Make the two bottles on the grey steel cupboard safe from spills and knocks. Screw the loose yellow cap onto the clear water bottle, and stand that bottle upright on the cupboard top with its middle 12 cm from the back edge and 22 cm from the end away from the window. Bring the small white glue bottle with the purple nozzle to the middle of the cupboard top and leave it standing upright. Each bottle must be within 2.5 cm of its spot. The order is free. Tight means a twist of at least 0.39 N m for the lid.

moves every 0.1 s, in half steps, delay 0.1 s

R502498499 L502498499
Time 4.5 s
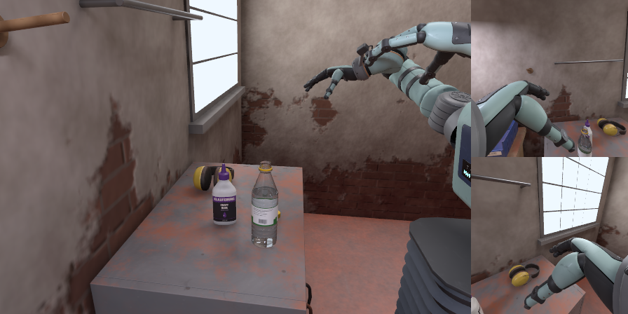C520 R557535489428567482464486592081t513490603i518589604m503590605e633522539 L561511379466560573592537512081t513510603i518411604m503411605e613524284

R488506497501494497500t500503501i500498501m500499500
R465520489500484496500t500508502i500495501m500497500
R445532482502476495500t500503501i500498501m500499500
R431540479503470492500t500499500m500499500
R423546478503466492500i500502500
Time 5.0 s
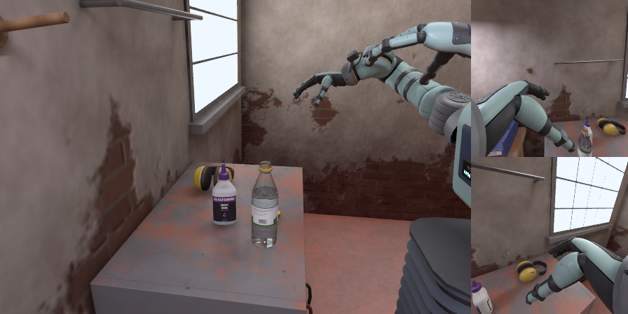C520 R546543485435571472448487585081t513494604i518586605m503588605e627526539 L561511379466560573592537512081t513510603i518411604m503411605e613524284

R420548475501464493500 L504496500
R419548473501464491500
R417550474502464490500
R416550475503464492500
R415550473501464493500 L502498499
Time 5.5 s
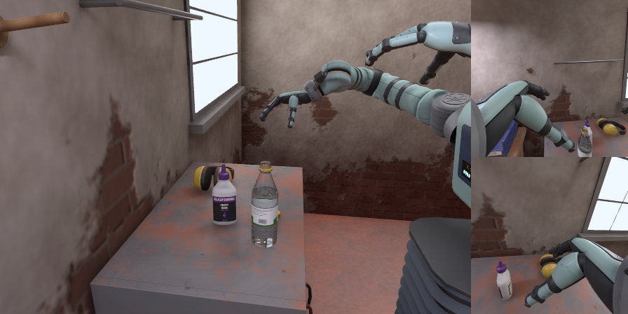C520 R523557478455577455422491562081t513492604i518586605m503588605e612537536 L561510379466560573592537512081t513510603i518411604m503411605e613524284

R417548472501464493500
R417550472503464492500
R420546475503466492500
R427542476501470493500
R439534480500474496500
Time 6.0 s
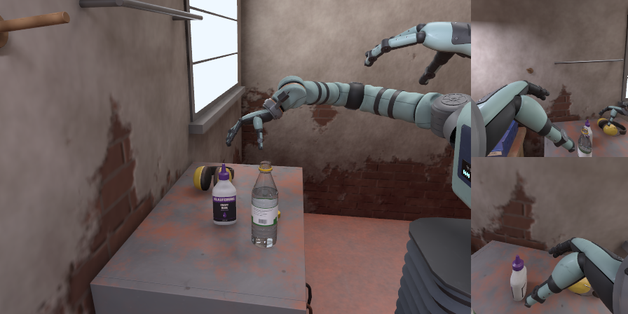C520 R501571470479581445406498533081t513491604i518586605m503588605e595547526 L561511379466560573592537512081t513510603i518411604m503411605e613524284

R450526484501478497500
R469516489502486499500
R490506496
R500498500
hold
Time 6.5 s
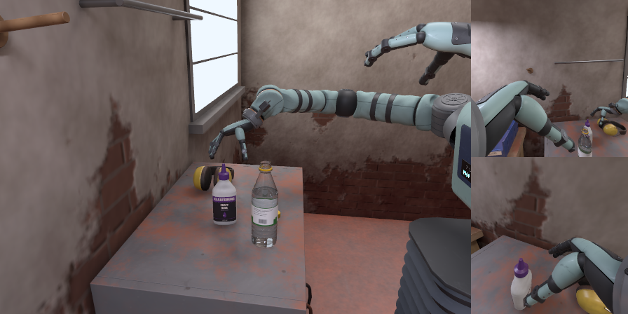C520 R494576467487582444403500523081t513491604i518586605m503588605e589550519 L561511379466560573592537512081t513510603i518411604m503411605e613524284

hold
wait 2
R503494501
hold
hold
R504500498
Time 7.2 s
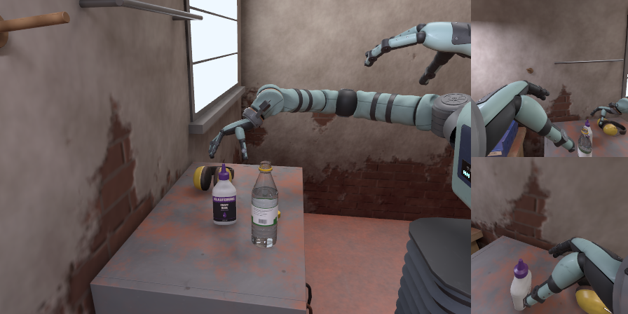C520 R494575467487582444403499523081t513491604i518586605m503588605e589549519 L561511379466560573592537512081t513510603i518411604m503411605e613524284

R500520489
R497540477499500498500
R496554469
R493560464
R494554466
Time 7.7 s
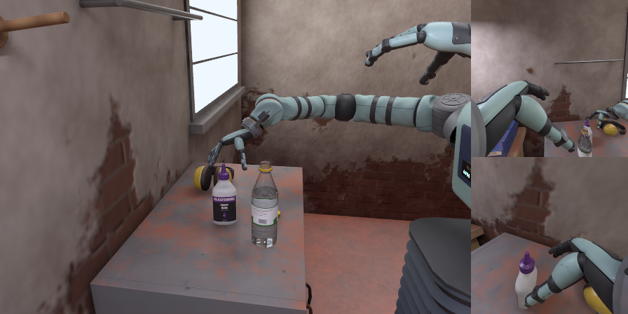C520 R493585462487582444403501523081t513491604i518586605m503588605e586555516 L561511379466560573592537512081t513510603i518411604m503411605e613524284

R496544469
R497534477
R499524483
R501510491
hold
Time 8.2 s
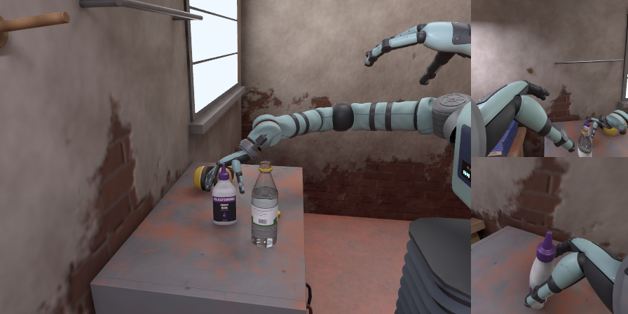C520 R491596455487582444403500523081t513491604i518586605m503588605e584560512 L561511379466560573592537512081t513510603i518411604m503411605e613524284

R503498501
Rt500505501i500499500m500497500
Rt500507501i500497500m500495500
Ri500498500m500495500
Rt500504500i500500499m500495500
Rt500503500i500502499m500495500
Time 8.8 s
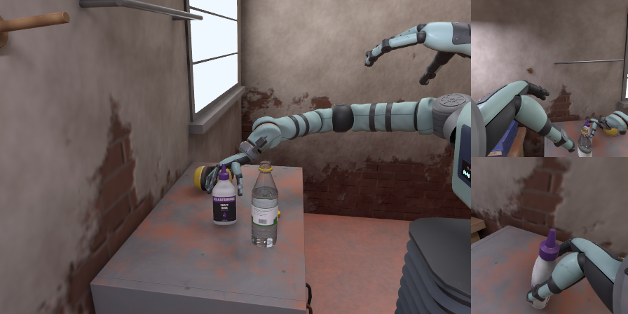C520 R491597455487582444403500523071t513498605i518580607m503583605e584560512 L561511379466560573592537512081t513510603i518411604m503411605e613524284

Rt500503499i500503498m500495500
Rt500503500i500508498m500495500
Rt500504500m500495500
Rt500505500m500495500
Rm500495500
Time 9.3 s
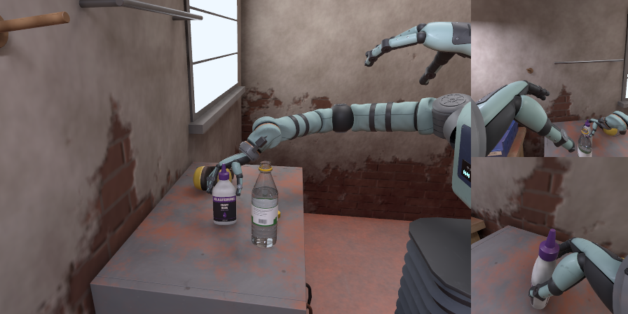C520 R491596455487582444403500523066t513502605i518586605m504576605e584560512 L561511379466560573592537512081t513510603i518411604m503411605e613524284

Rt500502500i500499500m500499500
Rt500506500i500496501m500498500
Rt500510501i500493502m500497500
hold
Rt500511500i500494501m500494499
Rt500509499m500492499
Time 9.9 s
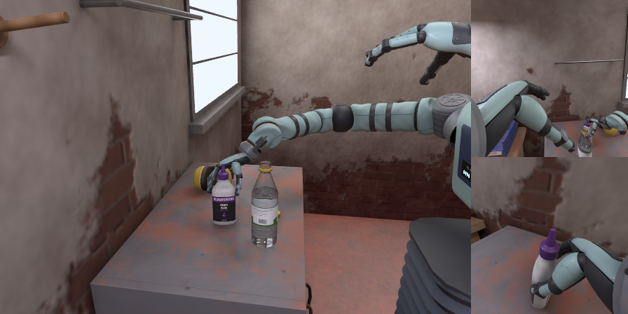C520 R491596455487582444403500523060t513506605i518581607m503577605e584560512 L561511379466560573592537512081t513510603i518411604m503411605e613524284

hold
Ri500499500
hold
Rt499509500
hold
R503486501
R503470503
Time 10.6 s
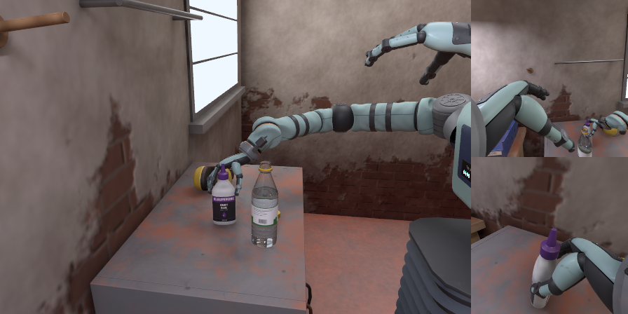C520 R491596455487582444403500523059t513506605i517579607m503576605e584560512 L561511379466560573592537512081t513510603i518411604m503411605e613524284

R505464517
R512470543t501510499i500498500m501491499
R514480564
R515490576
R515502572
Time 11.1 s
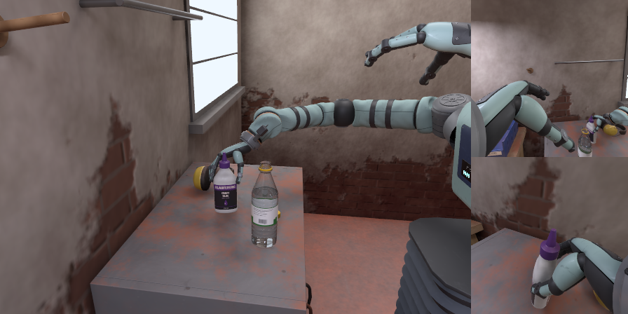C520 R492590465487582444403500523058t512506604i518578607m503576605e589557519 L561511379466560573592537512081t513510603i518411604m503411605e613524284

R512512555
R508520536
R504522514
R503518501
hold
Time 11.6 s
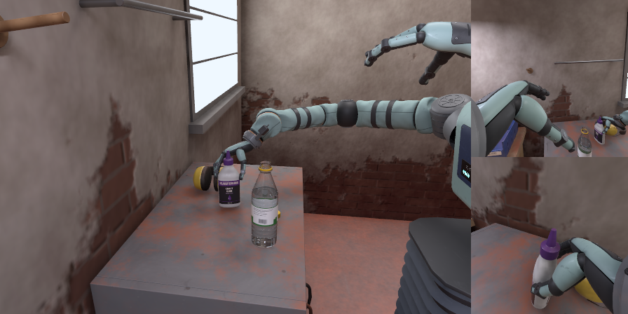C520 R494596476487582444403500523058t512506604i518578607m503576605e592560522 L561511379466560573592537512081t513510603i518411604m503411605e613524284

hold
hold
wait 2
Rt500505500i500499500m500496500
Rt499500500i500499500m500499500
Rt500499500i500501500m500501500
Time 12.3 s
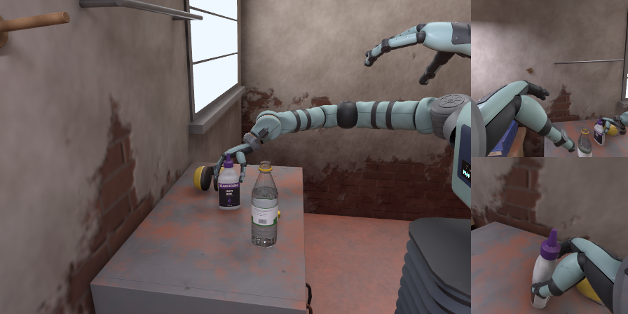C520 R494596476487582444403500523059t512506604i518578606m503576605e592560522 L561511379466560573592537512081t513510603i518411604m503411605e613524284

Rt500499500i500502500m500502500
R503498501t501498500i500503500m500503500
Rt501498500i500503500m500503500
Rt501488500i500505499m500508500
Rt500486499i500506498m500511500
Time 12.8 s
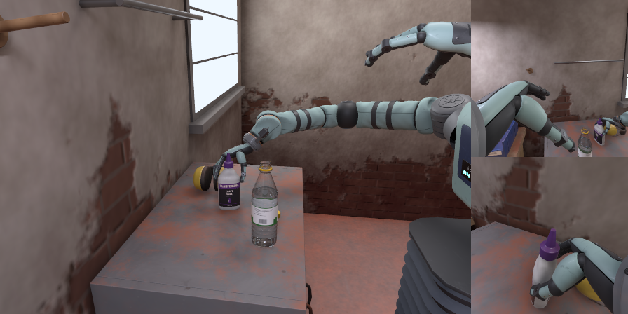C520 R494596476487582444403500523066t513503604i518582606m503580605e592560522 L561511379466560573592537512081t513510603i518411604m503411605e613524284

hold
Ri500504499
Ri500504499
Ri500504499
Ri500503499
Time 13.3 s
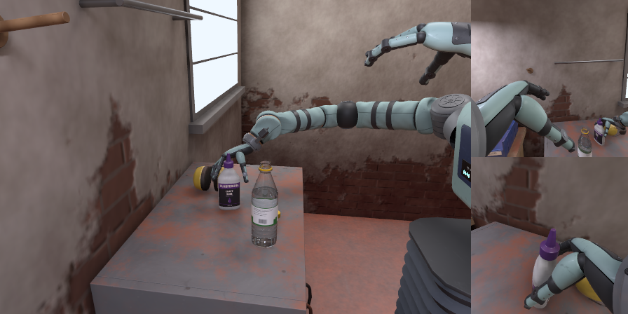C520 R494596476487582444403500523081t513490603i518587605m503590605e592560522 L561511379466560573592537512081t513510603i518411604m503411605e613524284

hold
hold
hold
R504488505
R506472515
R509456527
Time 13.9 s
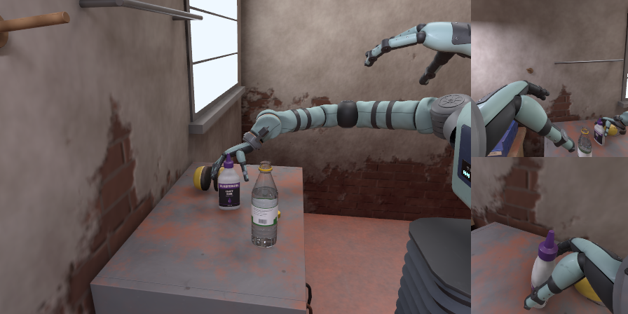C520 R494594477487582444403500523081t512489603i518589604m503590605e593558523 L561511379466560573592537512081t513510603i518411604m503411605e613524284

R513444536
R521436545500502500500
R534434555498508501500
R553444560496514502500
R573462560494520502500
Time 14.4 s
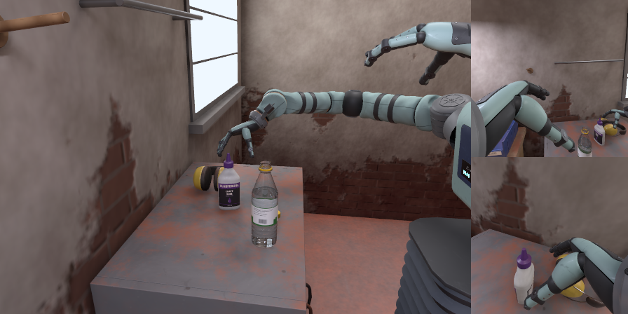C520 R502579491483581444404500529081t513489603i518589604m503590605e603550532 L561511379466560573592537512081t513510603i518411604m503411605e613524284

R584472560493524503500
R586478559491526504500
R582480555493524503500
R575482549493522503500
R565486542494520502500
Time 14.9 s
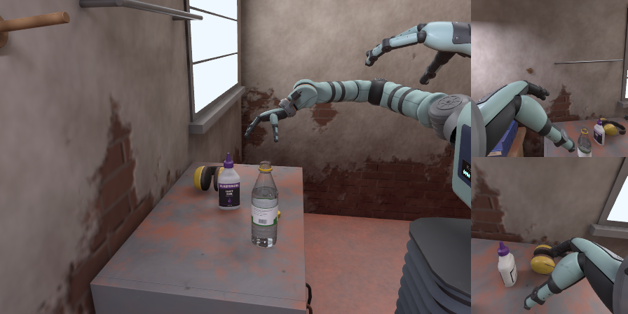C520 R523573507467576444414499550081t513489603i518589604m503590605e629542543 L561511379466560573592537512081t513510603i518411604m503411605e613524284

R556486535494516500500
R538490523496510500500
R516494508
hold
R500498500
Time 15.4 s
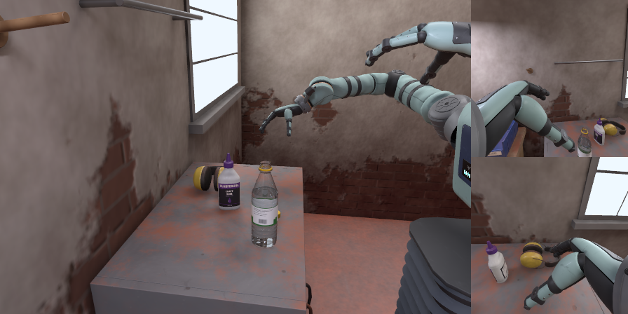C520 R531571512462574445418500557081t513489603i518589604m503590605e638538544 L561511379466560573592537512081t513510603i518411604m503411605e613524284

hold
L503496497
L501494493502498499500
L496490484507496497500
L489486474511494495500
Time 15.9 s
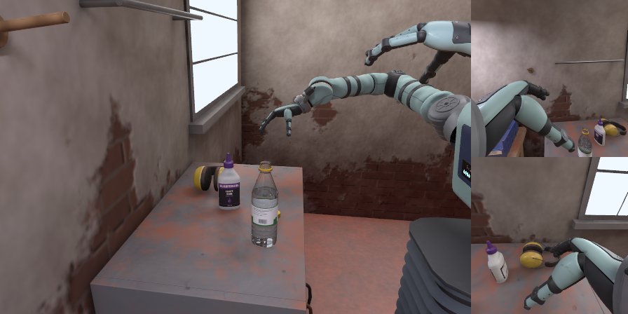C520 R531571512462574445418500557081t513489603i518589604m503590605e638538544 L560510378466559574592535514081t513510603i518411604m503411605e614525283

L483482464517492493500
L477478455522490491500e499532487
L473478446528490488500e494540490
L469480441531492485500e493546488
L464482441536494483500e485550491
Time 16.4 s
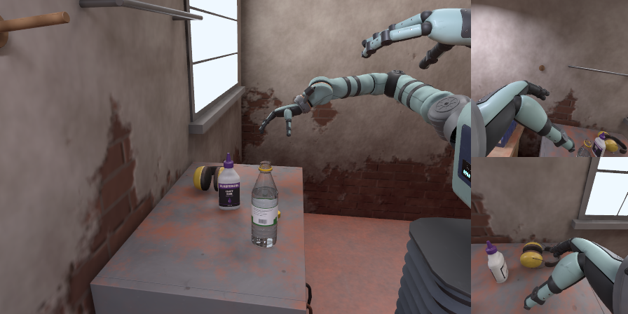C520 R531571512462574445418500557081t513489603i518589604m503590605e638538544 L553504365465544583594521528081t513510603i518411604m503411605e614535280

L462486445539498479500e472558495
L456494451540504477500e461560501
L451500466541508474500e449558508
L446504486540514472500e438556517
L443508509538520471500e427550527
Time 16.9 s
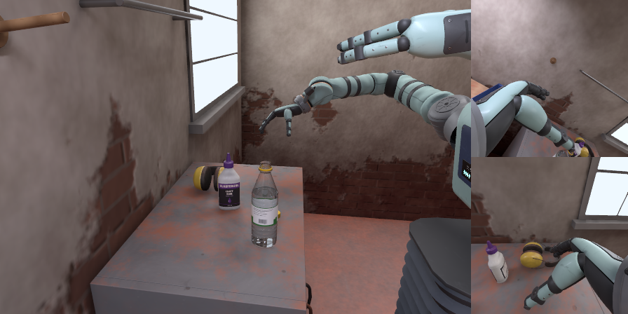C520 R531571512462575445418500557081t513489603i518589604m503590605e638538544 L540503354478516596596487524081t513510603i518411604m503411605e602551281

L441514536531526470500e411542542
L437520561520530474500e400532557
L430532590503530481500e392524574
L427550622485532489500e384514596
L433566656464534502500e387504617
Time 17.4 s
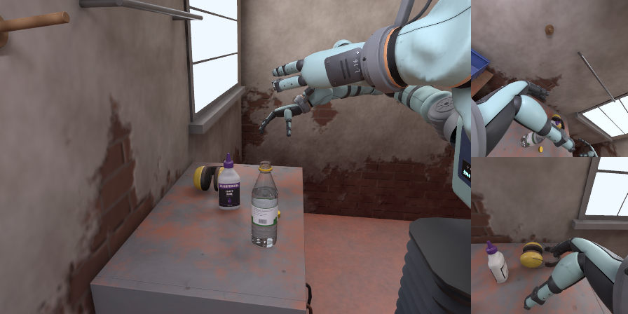C520 R531571512462575445418500557081t513489603i518589604m503590605e638538544 L521511375509507599593464494081t513510603i518411604m503411605e573559299

L451578683444536517500e395484637
L476582697430538529500e409468651
L503578692425540538500e431454655
L524572676424540545500
L534560648425538549500
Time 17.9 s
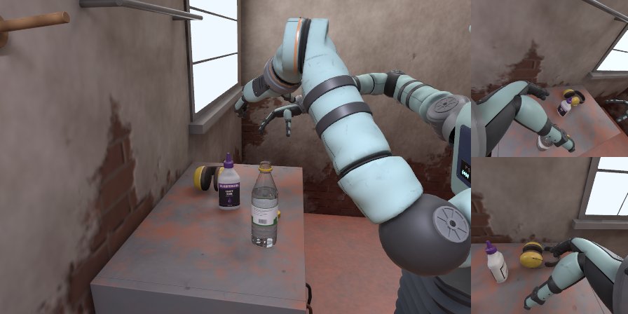C520 R531571513462575445418500557081t513489603i518589604m503590605e639538544 L516535425531569565595480476081t513510603i518411604m503410605e551549339

L536546617429534547500
L535534587436528544500
L529524564446522542500
L521514545456516536500
L514506529470512526500
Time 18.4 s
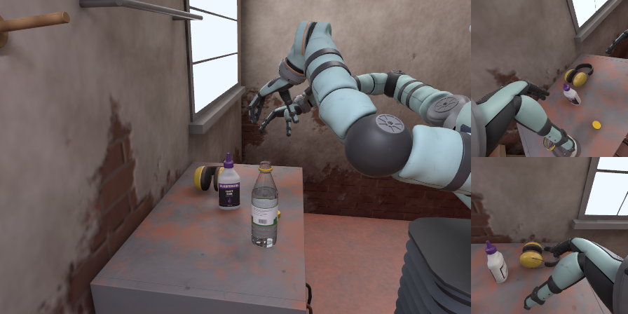C520 R531571513462574445418500557081t513489603i518589604m503590605e639538544 L523546448507599509591497459081t513510603i518411604m503410605e552534367

L511500515481508517500
hold
hold
hold
L501498497500500500500
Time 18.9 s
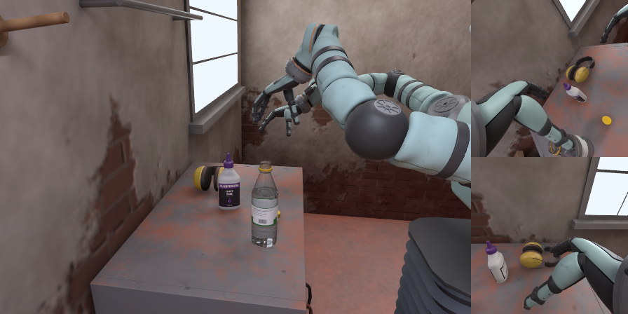C520 R531571512462574445418500557081t513489603i518589604m503590605e638538544 L524546450500600500590500456081t513510603i518411604m503410605e553533371

hold
L504496498
Li501500500m501500500
Li502500500
Lm502500500
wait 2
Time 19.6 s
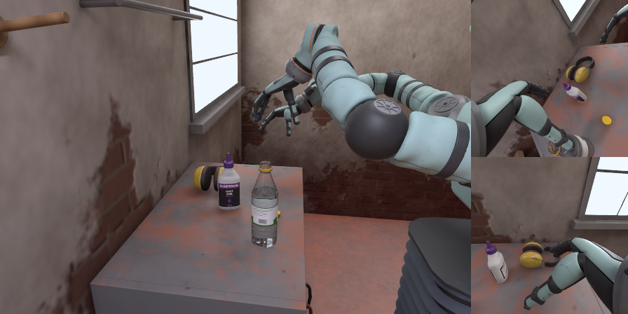C520 R531571513462574445418500557081t513489603i518589604m503590605e638538544 L524546450500600500590500456081t513510603i520411604m505410605e553533371

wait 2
L503524503t500497501i500507501m500504500
L506552508t500491501i500512501m500509500
L505572513t500489501i500514501m500512500
L505584517t500488500i500512500m500512500
L506590519t500489500i500504500m500512500
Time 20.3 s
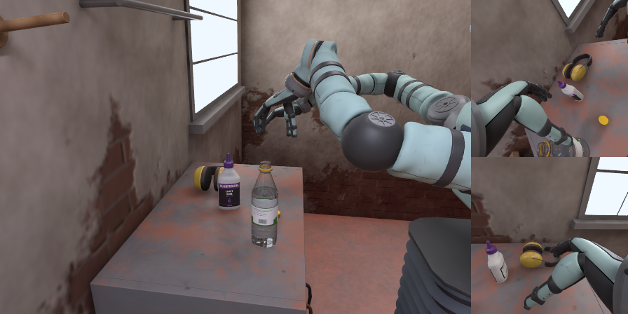C520 R531571513462574445418500557081t513489603i518589604m503590605e638538544 L524559453500600500590500456067t513501605i520424606m505420605e552542372

L508594518t500496500i500504500m500505500
L508596518t500495500i500503500m500505500
L508596518t500493500i500504500
L505586517t500498500i500501500
L504576516t500495500i500503500m500503500
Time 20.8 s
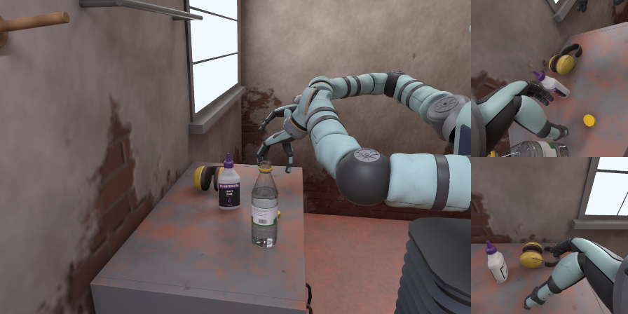C520 R531571513462574445418500557081t513489603i518589604m503590605e639538544 L526586459500600500590500456048t513491605i520431606m505430605e553557375

L505562513t500501500i501500500m500501500
L506546508
L503524503i500499500m500499500
hold
L503498497
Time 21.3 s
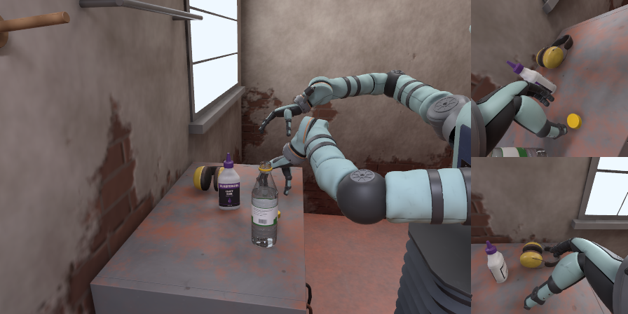C520 R531571513462574445418500557081t513489603i518589604m503590605e639538544 L526600462500600500590500456047t513491605i520431606m505431605e554564377

L503496497
hold
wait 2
L502492495
hold
hold
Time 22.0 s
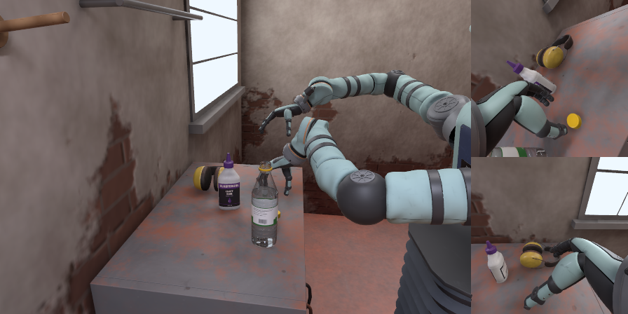C520 R531571513462574445418500557081t513489603i518589604m503590605e638538544 L526599462500600500590500456048t513491605i520431606m505431605e554563377

hold
L501516497
L502538499
L504548498
L503548497
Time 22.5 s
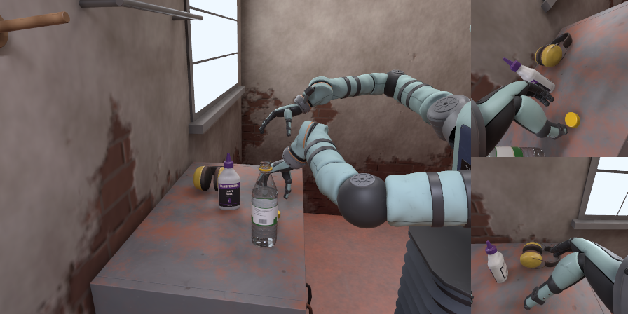C520 R531571513462574445418500557081t513489603i518589604m503590605e638538544 L526605462500600500590500456048t513491605i520431606m505431605e555567377

L501544497
L501536497
L503526497
L504518498
hold
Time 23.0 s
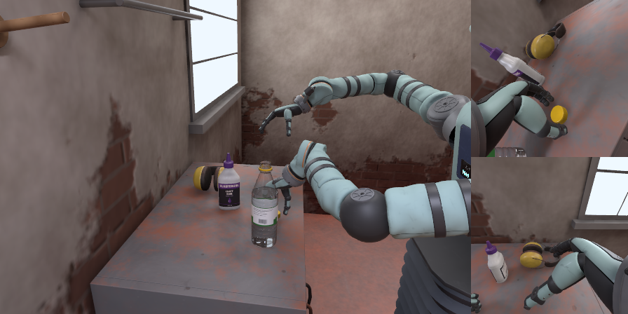C520 R531571513462574445418500557081t513489603i518589604m503590605e638538544 L526616462500600500590500456048t513491605i520431606m505431605e557573377

L501500497
hold
Lt500495500i500505500m500505500
hold
Lt500495500i500505500m500505500
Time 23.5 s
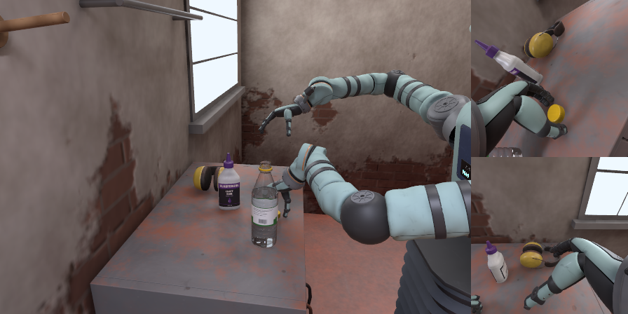C520 R531571513462574445418500557081t513489603i518589604m503590605e638538544 L526617462500600500590500456042t513488605i520434606m505434605e557573377

Lt500496500i500506500m500505500
Lt500496500i500506500m500505500
Lt500496500i500506500m500505500
Lt500496500i500506500m500505500
Lt500495500i500506500m500505500
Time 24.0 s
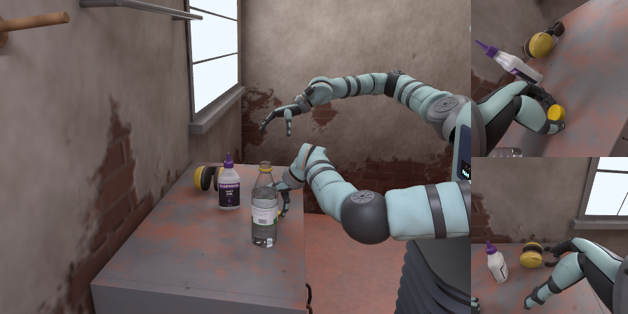C520 R531571513462574445418500557081t513489603i518589604m503590605e638538544 L526617462500600500590500456029t513483605i520442606m505441605e557573377

Lt499500500i500502500m500505500
Lt500498500i500502500m500501500
Lt500493499i500504499m500502499
Lt501489497i499505498m500503498
Lt501491498m500503499
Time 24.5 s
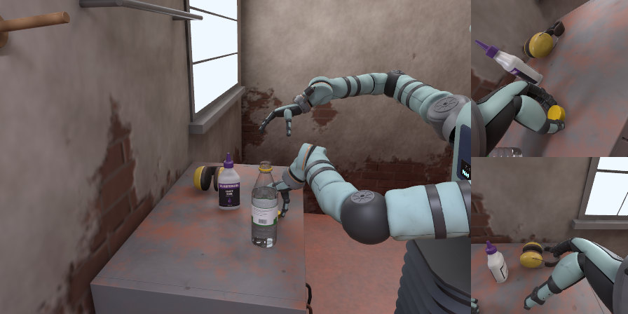C520 R531571513462574445418500557081t513489603i518589604m503590605e638538544 L526617462500600500590500456026t513482605i520444606m505443605e557573377

Lt501491498i499505499m500504499
hold
Lt501491499i500506499
hold
L503484497500498500500
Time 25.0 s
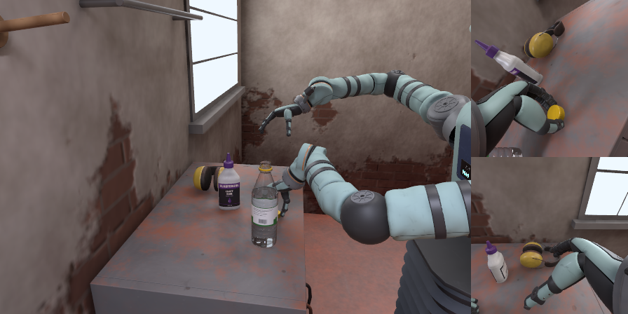C520 R531571513462574445418500557081t513489603i518589604m503590605e638538544 L526617462500600500590500456026t513482605i521445606m505443605e557573377

L503462497500494500500
L500440496500490500500t501490498
L499422492500488500500m500504499
L498412486500484500500
L497402482500480500500m500505498e491442504
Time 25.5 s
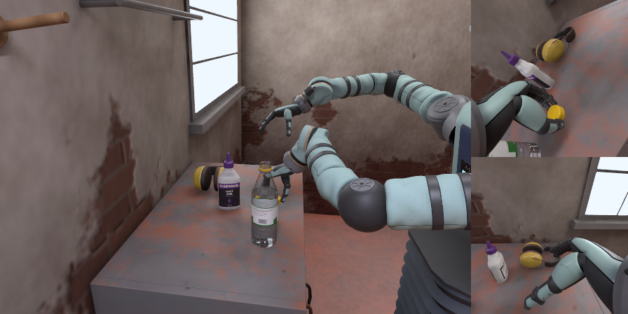C520 R531571513462574445418500557081t513489603i518589604m503590605e638538544 L526600460500600500594500465025t513482605i521445606m506443606e555565377

L496398480500480500500e492434506
L496396480500480500500
R506500482500506500500 L495396478500478500500
R509504455500516500500 L494398474500476500500
R514508429502524499500 L491402469500472500500
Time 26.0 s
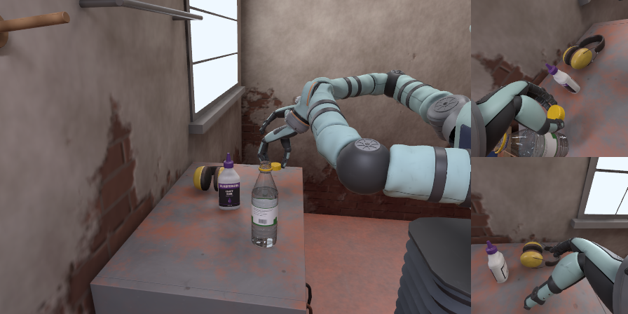C520 R532572508459574447421501562081t513489603i518589604m503590605e638538544 L524572455500600500599500485025t513482605i521445606m506444605e553546378

R515512411502530499500 L489408459498468501500
R514512409501530502500 L488426455498470501500
R512508419499526503500 L487454460500474500500
R509508429498524501500e430516484 L488472462500476500500
R508508432498520501500e427462470 L490480465500480500500
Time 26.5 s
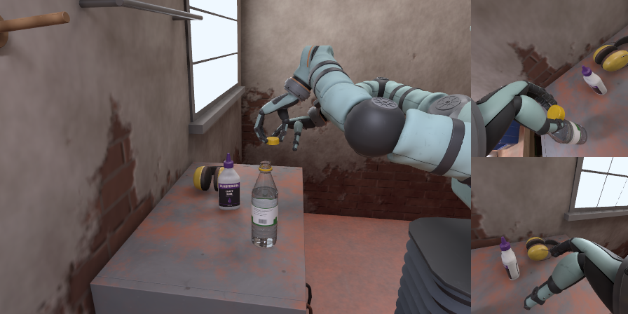C520 R535576487446574459440500580081t513489603i518589604m503590605e622544541 L520556445500600500599500512025t513482605i521445606m506444605e554531375

R507504445501514502500e445394462 L493488473500484500500t502490498i498506498
R509502459499510503500e459370450 L495496474500488500500
R511502469499510503500e465374439 L499500477500490500500
R509500475501510502500e464394430 L498498479498490501500
R505498476501512502500e462422431 L495498478498488501500
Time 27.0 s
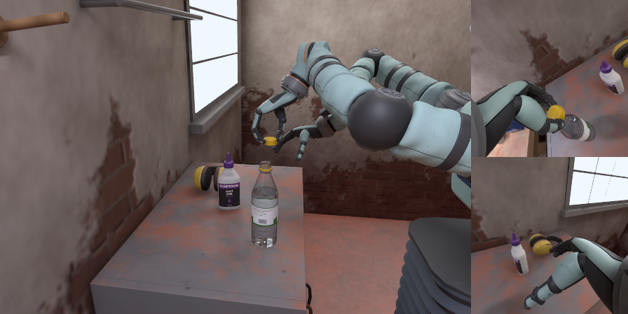C520 R536578476440571465449499586081t513489603i518589604m503590605e609514526 L518555438500600500597500524025t514482605i520445605m506444605e554528372

R505500472499512503500e463452442 L494498481501488502500
R508502451498514505500e445454417 L493504473501486502500
R510506420495522513500e419456374 L489514459500480500500e499490477
R512506399494526522500e409476350 L489522459502480499500e500488478
R512506395492524527500e422498351 L494528476
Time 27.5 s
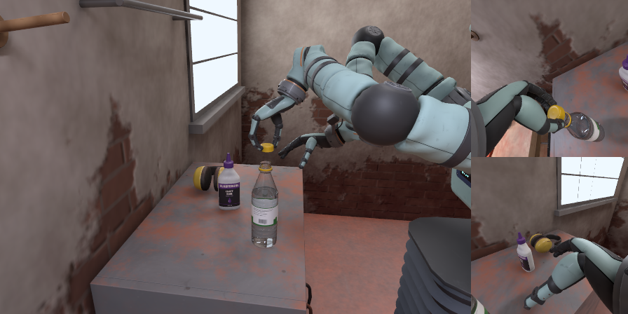C520 R538579460427563474465498594081t513489603i518589604m503590605e592502497 L515559430500600500592500540025t514482605i520445605m506444605e554525367

R513506401491520530500e442506347 L501520493500498500500
R512506410491518530500e466506341 L504508500
R512504421492514527500e487508351
R511502433492512523500e500512381
R507500454494508516500e503512425
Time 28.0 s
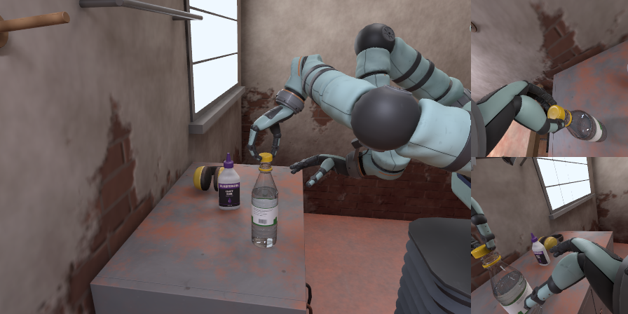C520 R540580437409539483482500598081t513489603i518589604m503590605e585503457 L515562430500600500591500540025t514482605i520445605m506444605e554527367

R504500479499504507500
hold
hold
hold
hold
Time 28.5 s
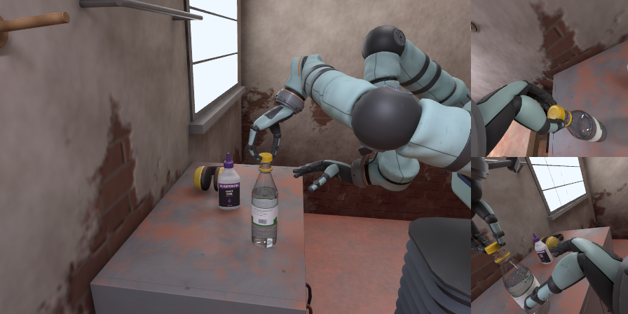C520 R540580434408536485484500599081t513489603i518589604m503590605e586504452 L515562430500600500591500540025t514482605i520445605m506444605e554527366

hold
R504496498 L504498500
hold
Lt500490498m500503499
hold
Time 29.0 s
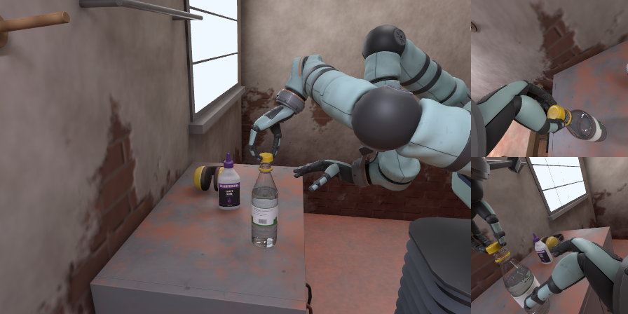C520 R540580434408536485483500599081t513489603i518589604m503590605e586504452 L516562430500600500592500540025t514482605i520445605m506444605e554527367

hold
R480508498
R456520493
R442528492
R436530492
